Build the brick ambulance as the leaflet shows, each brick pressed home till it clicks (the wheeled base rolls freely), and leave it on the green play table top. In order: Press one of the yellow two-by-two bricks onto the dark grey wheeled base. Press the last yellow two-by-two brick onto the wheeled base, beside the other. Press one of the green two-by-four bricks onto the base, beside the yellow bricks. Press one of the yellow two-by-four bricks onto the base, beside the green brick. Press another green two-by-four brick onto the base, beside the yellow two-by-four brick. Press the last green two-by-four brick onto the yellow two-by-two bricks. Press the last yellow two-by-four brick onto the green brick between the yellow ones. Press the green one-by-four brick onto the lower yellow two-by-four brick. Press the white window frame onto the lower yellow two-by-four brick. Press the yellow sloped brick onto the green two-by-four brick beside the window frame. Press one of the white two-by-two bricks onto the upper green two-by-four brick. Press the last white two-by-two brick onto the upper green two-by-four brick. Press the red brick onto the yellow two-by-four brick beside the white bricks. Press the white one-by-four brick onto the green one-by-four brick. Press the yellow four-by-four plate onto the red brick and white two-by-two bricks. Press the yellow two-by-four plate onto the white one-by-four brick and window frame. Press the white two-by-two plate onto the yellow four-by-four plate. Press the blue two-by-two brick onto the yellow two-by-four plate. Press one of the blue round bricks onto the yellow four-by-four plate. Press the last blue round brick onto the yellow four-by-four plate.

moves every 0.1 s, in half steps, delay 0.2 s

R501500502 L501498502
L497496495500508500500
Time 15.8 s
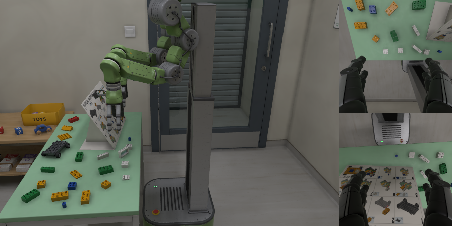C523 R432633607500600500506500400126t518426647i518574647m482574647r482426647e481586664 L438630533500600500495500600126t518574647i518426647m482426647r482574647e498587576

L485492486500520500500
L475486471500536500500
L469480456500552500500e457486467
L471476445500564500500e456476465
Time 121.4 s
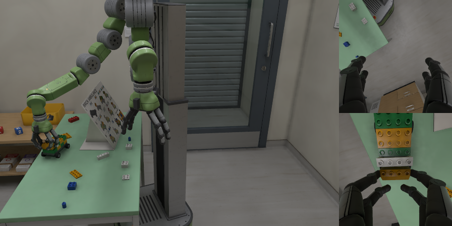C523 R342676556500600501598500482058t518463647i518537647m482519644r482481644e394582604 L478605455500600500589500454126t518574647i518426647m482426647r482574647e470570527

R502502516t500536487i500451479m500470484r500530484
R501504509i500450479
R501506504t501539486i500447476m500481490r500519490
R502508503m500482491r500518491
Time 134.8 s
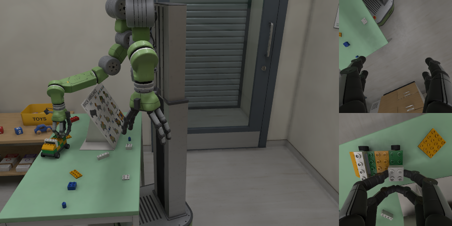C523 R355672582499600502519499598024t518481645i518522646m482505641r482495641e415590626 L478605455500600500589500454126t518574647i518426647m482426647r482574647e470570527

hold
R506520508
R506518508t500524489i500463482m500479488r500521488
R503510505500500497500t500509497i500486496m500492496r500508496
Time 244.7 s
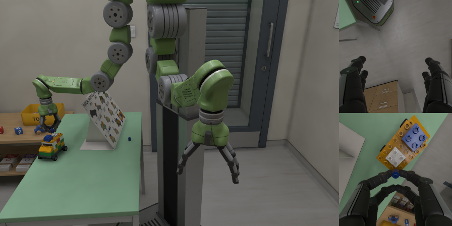C523 R338666586500600502417501444009t519488646i518513646m482505643r482495644e415597580 L524609408500600500596500473126t518574647i518426647m482426647r482574647e502574476

R497502502
R497500502
R500502503
hold
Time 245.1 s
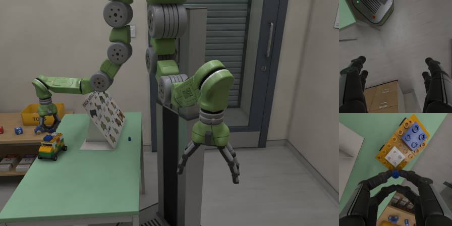C523 R338666586500600502417501444009t519488646i518513646m482505643r482495644e415597580 L524609408500600500596500473126t518574647i518426647m482426647r482574647e502574476

R504508502
R506512501
R504510502497500500500
R501506502496500498500
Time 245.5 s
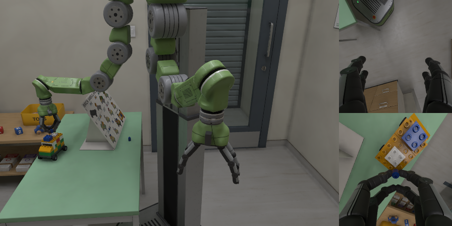C523 R338667586499600502417500444009t519488646i518513646m482505643r482495644e414597580 L524609408500600500596500473126t518574647i518426647m482426647r482574647e502574476

R503506500501500502500
R503504500508500504500
R503504500
hold
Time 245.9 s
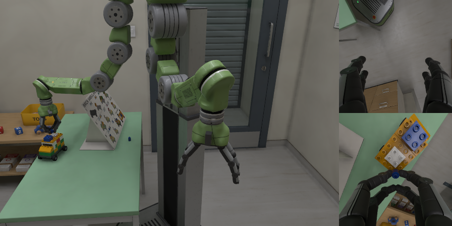C523 R338667586499600501417500444009t519488646i518513646m482505643r482495644e415597580 L524609408500600500596500473126t518574647i518426647m482426647r482574647e502574476

hold
hold
hold
R501502502t500511495i500483493m500489495r500511495
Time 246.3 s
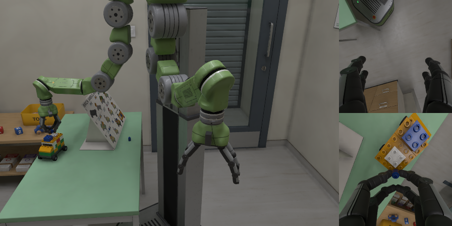C523 R338667586498600503417500444009t519488646i518513646m482505643r482495644e416597580 L524609408500600500596500473126t518574647i518426647m482426647r482574647e502574476

Rt500503499i500495499m500497499r500503499
R500500503t500499500i500501500m500501500r500499500
Rt500499500m500501500r500499500
Rt500499500i500502500m500502500r500498500
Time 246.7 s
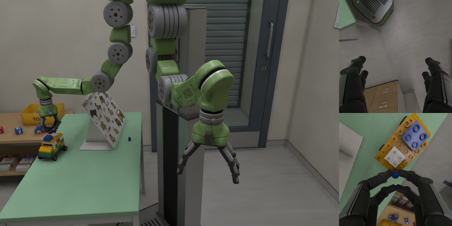C523 R338667586498600503417500444011t519487646i518514647m482506644r482494644e416597580 L524609408500600500596500473126t518574647i518426647m482426647r482574647e502574476

Rt500498500i500502500m500502500r500498500
R501498502t500494500i500507500m500508501r500492501
R500492500t500493500i500508500m500510502r500490502
R502474499500496500500t500496500i500506500m500510502r500490502
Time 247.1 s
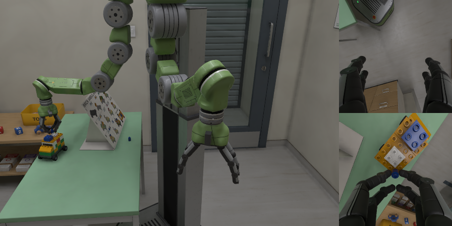C523 R338667586498600503417500444015t519484647i518516646m482509644r482492644e416597580 L524609408500600500596500473126t518574647i518426647m482426647r482574647e502574476

R504454492500488500500i500501500
R511440470500468500500t500497500i500502500m500507501r500493501
R520438442500450500500
R530446415499436498500r500496500
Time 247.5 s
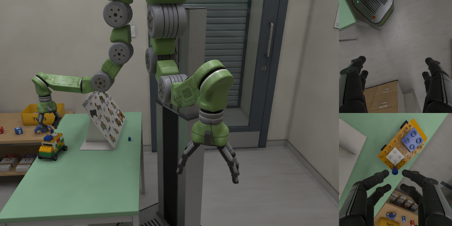C523 R338661585498600503421500439027t519479647i518522646m482519646r482481646e416597580 L524609408500600500596500473126t518574647i518426647m482426647r482574647e502574476

R539458399499430498500
R543470391499426498500m500501500
R547478390499426498500
R553484391498428497500
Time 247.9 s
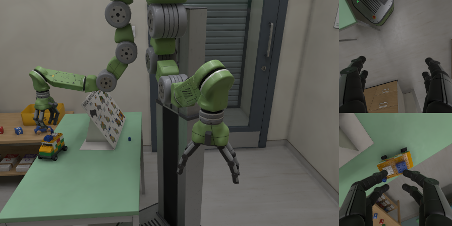C523 R344650566496600502457500410032t519476647i518524647m482523646r482477646e422596576 L524609408500600500596500473126t518574647i518426647m482426647r482574647e502574476

R559490394498428497500
R567496398499426498500
R576498404499426498500
R587504416499426498500
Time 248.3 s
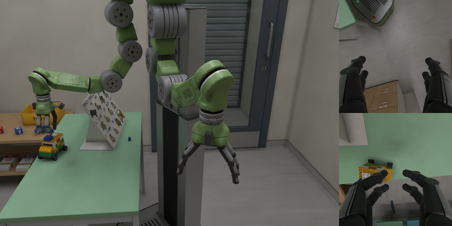C523 R355647543497600501508501400032t519476647i518524647m482524646r482477646e427596573 L524609408500600500596500473126t518574647i518426647m482426647r482574647e502574476

R598512428499426498500
R607518443499426498500
R613522459499426496500
R616526474499428496500
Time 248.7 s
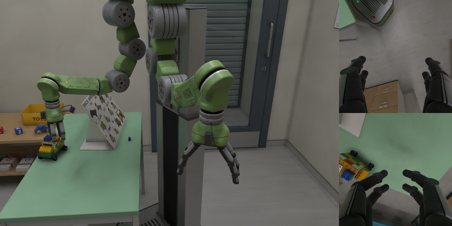C523 R374648526497600500557502418032t519476647i518524647m482524646r482476646e434596574 L524609408500600500596500473126t518574647i518426647m482426647r482574647e502574476

R617530485499428498500
R620534496499426498500
R620536503499426498500
R620536510500426497500
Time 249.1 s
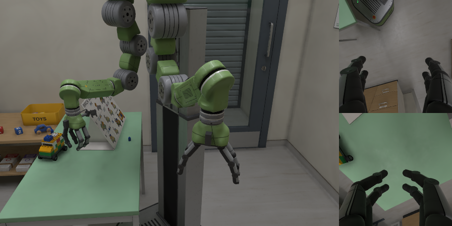C523 R398654520498600499591502458032t519476647i518524647m482524646r482476646e443596582 L524609408500600500596500473126t518574647i518426647m482426647r482574647e502574476

R616536515500428497500
R616538518499428496500
R616540521498426497500
R615544524500426497500
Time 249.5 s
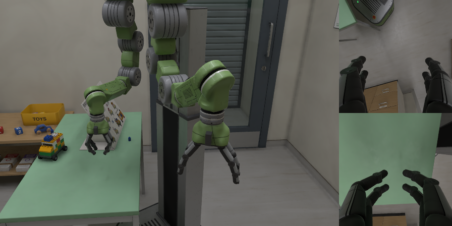C523 R423661522499600500600501509032t519476647i518524647m482524646r482476646e446596594 L524609408500600500596500473126t518574647i518426647m482426647r482574647e502574476

R612548523500426497500
R607550522500430497500
R597550522500434497500
R577540519500448497500
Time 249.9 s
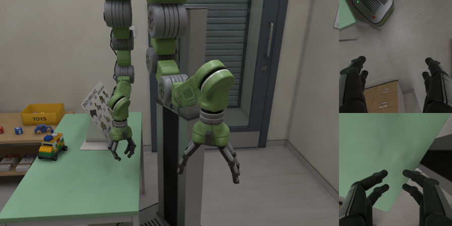C523 R446670526499600500581501559032t519476647i518524647m482524646r482476646e439596601 L524609408500600500596500473126t518574647i518426647m482426647r482574647e502574476

R555530515498462497500
R530518508498480497500
R511508505
hold
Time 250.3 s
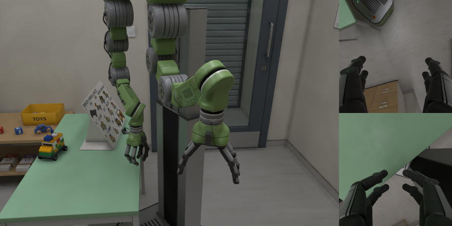C523 R461678529499600499557501582032t519476647i518524647m482524646r482476646e433597599 L524609408500600500596500473126t518574647i518426647m482426647r482574647e502574476

hold
hold
B498494498
B495484495
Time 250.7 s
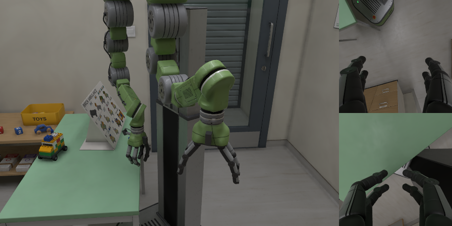C523 R461678529500600499556501583032t519476647i518524647m482524646r482476646e433597598 L524609408500600500596500473126t518574647i518426647m482426647r482574647e502574476

B492472492
B488461490
B485451487
R500500510500500500500 B482444485
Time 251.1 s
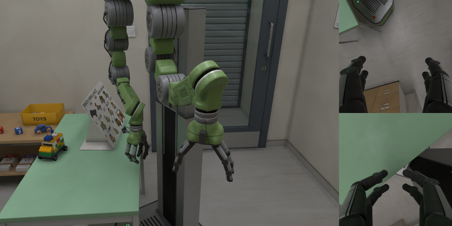C523 R459678536500600500557500582032t519476647i518524647m482524646r482476646e431597605 L520610414500600501596500471126t518574647i518426647m482426647r482574647e499574483

B481439483
B480437483
R502498496 B480436482
B481438483
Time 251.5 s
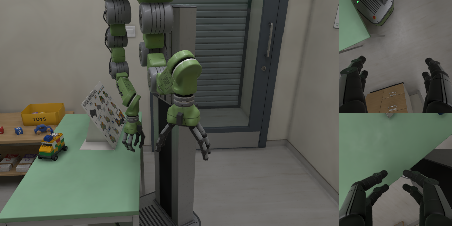C523 R451678563500600500561500579032t519476647i518524647m482524646r482476646e427597630 L506609439500600500594500467126t518574647i518426647m482426647r482574647e490574505

B482442484
B484449486
B486456488
B490466491
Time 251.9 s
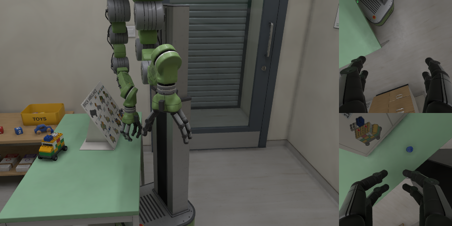C523 R445678590500600500565500576032t519476647i518524647m482524646r482476646e424597659 L494608463500600500593500462126t518574647i518426647m482426647r482574647e480574530

B493478494
B497490497
hold
hold
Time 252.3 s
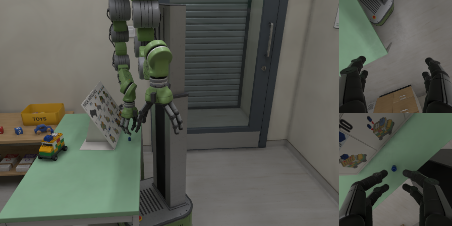C523 R442678605500600499567501575032t519476647i518524647m482524646r482476646e423597675 L488608477500600499592499460126t518574647i518426647m482426647r482574647e476574546

hold
hold
hold
R499528506
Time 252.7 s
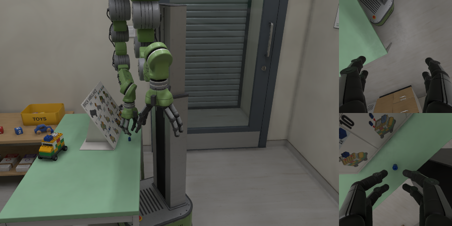C523 R443678603500600500567500575032t519476647i518524647m482524646r482476646e423597676 L489609474500600500592500460126t518574647i518426647m482426647r482574647e475574546

R500554500t500503500i500497500m500497500r500502500
R502556496t500505500i500495500m500495500r500505500
R502542496t500505500
R500526500t500505500i500495500m500495500r500505500
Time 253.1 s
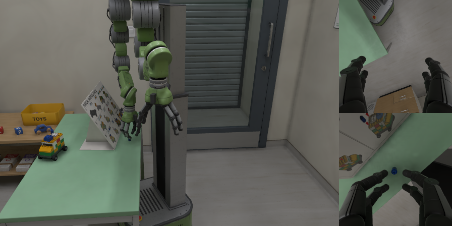C523 R442685603500600500567500575029t519477647i518523646m482522646r482477646e424598674 L488609476500600500592500460126t518574647i518426647m482426647r482574647e475574546

R500514503t500505500i500495500m500495500r500505500
R500506503t500505500i500495500m500495500r500505500
Rt500505500i500495500m500495500r500505500
R500502503t500505500i500495500m500495500r500505500
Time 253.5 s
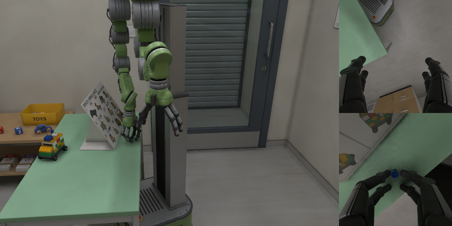C523 R443691603500600500567500575016t519484647i518517647m482517647r482483646e424600672 L488609475500600500592500460126t518574647i518426647m482426647r482574647e475574546

Rt500501500i500499500m500498500r500502500
Rt500504498i500494497m500496498r500504498
Rt500507496i500489495m500492496r500508496
R500502503t500509496i500486494m500489495r500511495
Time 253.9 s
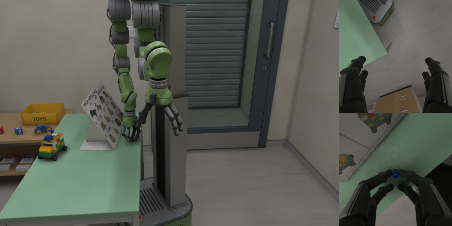C523 R443691603500600500567500575012t519486647i518515647m482512647r482488646e424600672 L488609475500600500592500460126t518574647i518426647m482426647r482574647e475574546

hold
Rt500509497
hold
R500496500
R500490500
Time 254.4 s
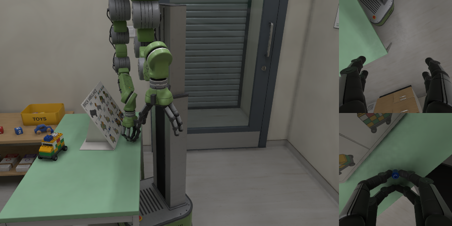C523 R443691603500600500567500575010t519487646i518514646m482506644r482494643e424600672 L488609475500600500592500460126t518574647i518426647m482426647r482574647e475574546

R499474498499498498500
R495456493499494498500
R486442466500484500500
R473436438501472502500
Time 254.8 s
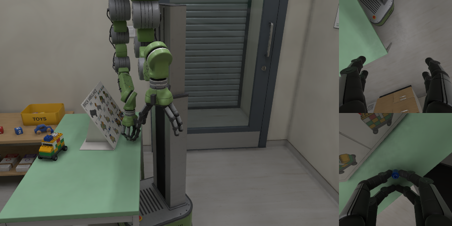C523 R442689603500600500566500575010t519487647i518514646m482506644r482494643e424599673 L488609475500600500592500460126t518574647i518426647m482426647r482574647e475574546

R460436413500466500500
R452442402500462500500
R445450395501462502500
R440454395501462502500
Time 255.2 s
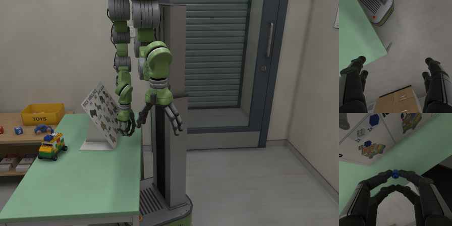C523 R437676592501600499552500585010t519487647i518514646m482506644r482494643e427599667 L488609476500600500592500460126t518574647i518426647m482426647r482574647e475574546

R434458400498462501500
R427462407498462501500
R414466417498462501500
R401470430498462501500
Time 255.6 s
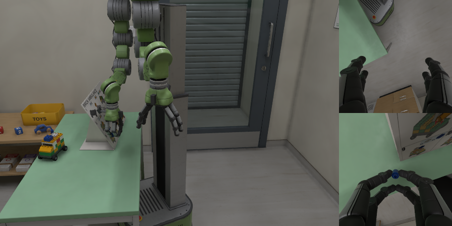C523 R425666570501600500527500596010t519487647i518514646m482506644r482494643e428598647 L488609475500600500592500460126t518574647i518426647m482426647r482574647e475574546

R390476456500462503500
R382480483500462503500
R380484514498462501500
R383488539498462501500
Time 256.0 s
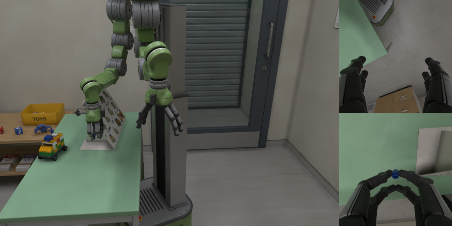C523 R404660555501600500500500600010t519487647i518514646m482506644r482494643e422593630 L488609475500600500592500460126t518574647i518426647m482426647r482574647e475574546

R390490559498462501500
R396494571500462503500
R402500580501462502500
R409508587501462502500
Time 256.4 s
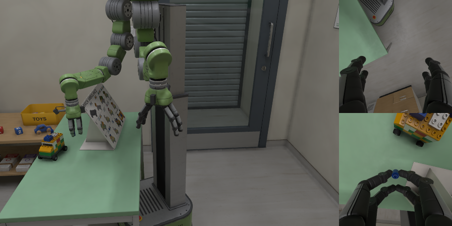C523 R379658561501600500472501596010t519487647i518514646m482506644r482494643e415591630 L488609475500600500592500460126t518574647i518426647m482426647r482574647e475574546

R423514582501468502500
R441518572501476502500
R464520543
R488522518
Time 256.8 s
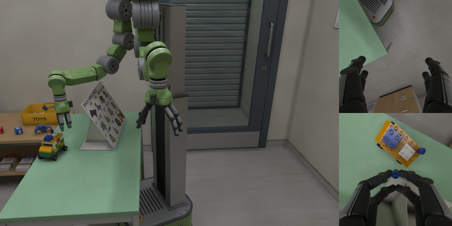C523 R360659578501600500448501586010t519487647i518514646m482506644r482494643e411591635 L488609475500600500592500460126t518574647i518426647m482426647r482574647e475574546

R500514503
R503504500
hold
hold
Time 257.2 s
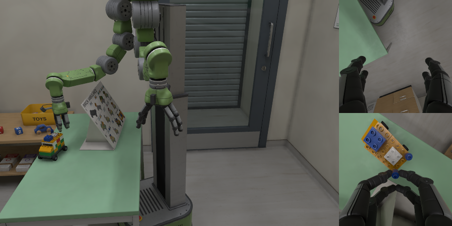C523 R355663583501600500444500583010t519487647i518514646m482506644r482494643e410592637 L488609475500600500592500460126t518574647i518426647m482426647r482574647e475574546

R503500500t500511495i500485494m500492497r500508497
R502504499t500515492i500479490m500486493r500514493
R502508499t500516492i500478490
R503508500i500477490m500485493r500515493
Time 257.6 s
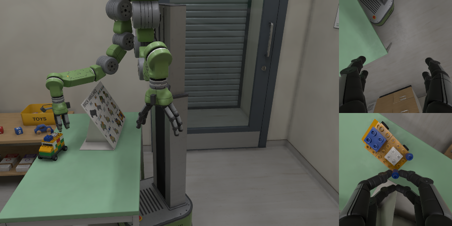C523 R356663583501600500444500583010t519487646i518514646m482506644r482494644e410592637 L488609475500600500592500460126t518574647i518426647m482426647r482574647e475574546

R504510502
R504508502
R504506502
R501504502
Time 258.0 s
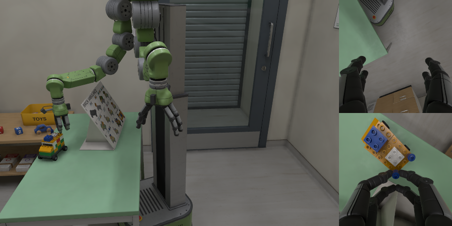C523 R356665582501600500444500583009t519488646i518514646m482505644r482495644e410592636 L488609475500600500592500460126t518574647i518426647m482426647r482574647e475574546

R500504503
R498502504
R498502504
R495502503
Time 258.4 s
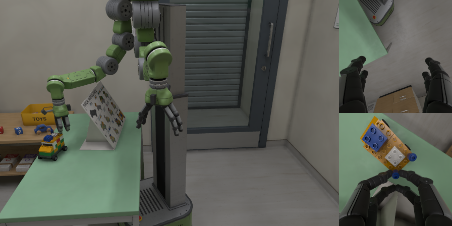C523 R356666582500600500444500583009t519488646i518513646m482505644r482495644e410592636 L488609475500600500592500460126t518574647i518426647m482426647r482574647e475574546

R498504504
hold
R503508505
R505514504
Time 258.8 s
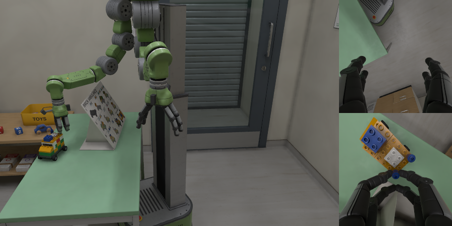C523 R355666582500600500444500583009t519488646i518513646m482505644r482495644e409592636 L488609475500600500592500460126t518574647i518426647m482426647r482574647e475574546

R506514505498500501500
hold
R505512507502500496500
R503512505506500491500
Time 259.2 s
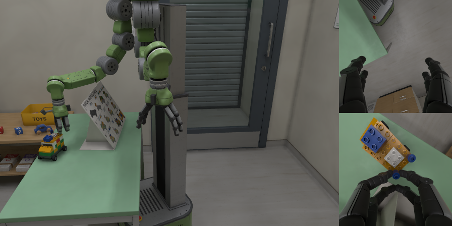C523 R355666582499600499444500583009t519489645i518514646m482505644r482495644e410592637 L488609475500600500592500460126t518574647i518426647m482426647r482574647e475574546

hold
Rt499513495i500476489m500485492
hold
hold
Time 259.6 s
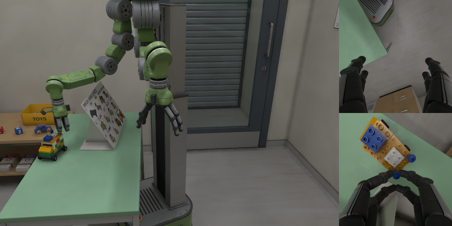C523 R355666582501600500444500583009t519489645i518514646m482505644r482495644e409592635 L488609475500600500592500460126t518574647i518426647m482426647r482574647e475574546

R506512508
hold
R505512507
R505510507
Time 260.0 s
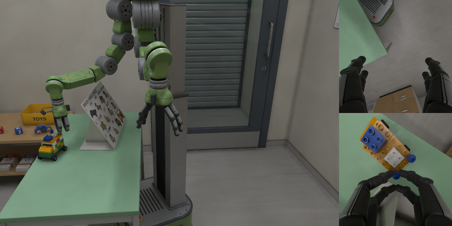C523 R355666582501600500444500583009t518489645i518514646m482505644r482495644e409592636 L488609475500600500592500460126t518574647i518426647m482426647r482574647e475574546

R502504506502500499500
R501496504500500500500
R500490503
R501488502
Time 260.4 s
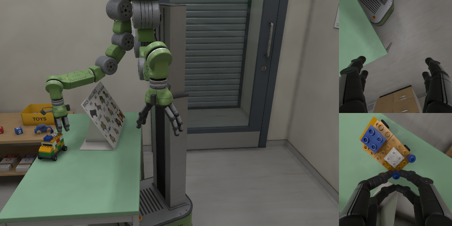C523 R355666582501600501444500583009t518489646i518514646m482505644r482495644e409592636 L488609475500600500592500460126t518574647i518426647m482426647r482574647e475574546

Rt500516493
R501496502
hold
hold
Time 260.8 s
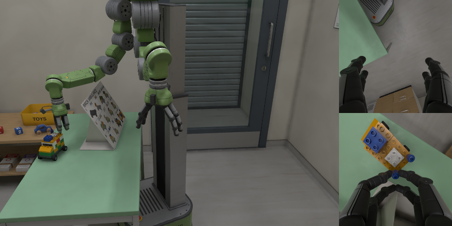C523 R355665582501600500444500583009t518488646i518513646m482505644r482495644e409592636 L488609475500600500592500460126t518574647i518426647m482426647r482574647e475574546

R503504500
R504506499501500502500
R504506499
R501506502
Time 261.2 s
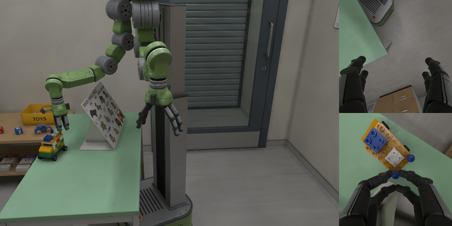C523 R355665582501600501444500583009t518488646i518513646m482505644r482495644e409592636 L488609475500600500592500460126t518574647i518426647m482426647r482574647e475574546

R500504503
R498502504
R498502504
R496500505
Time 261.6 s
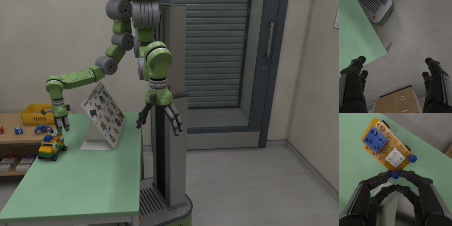C523 R356666582501600501444499583009t518488646i518513646m482505644r482495644e409592635 L488609475500600500592500460126t518574647i518426647m482426647r482574647e475574546

R498500504
R500502503
R504506502t501516493i499477489
R505510504i499477489
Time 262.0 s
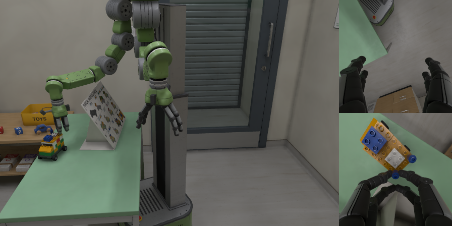C523 R355666582501600501444499583009t518488646i518513646m482505644r482495644e409592635 L488609475500600500592500460126t518574647i518426647m482426647r482574647e475574546

R506512505500500503500i499477489
Ri498477489
R502508503502500496500i498477489
R501504502504500492500i498477489
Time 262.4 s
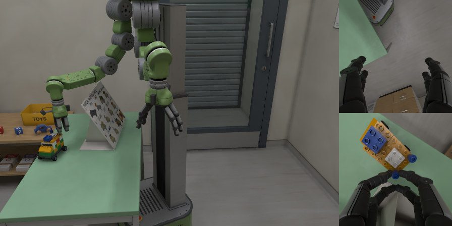C523 R355667582499600501444499583009t519488646i518513646m482505644r482495644e409592636 L488609475500600500592500460126t518574647i518426647m482426647r482574647e475574546

Ri498477489
R502504503502500496500i498477489
Ri498477489
Ri498477489
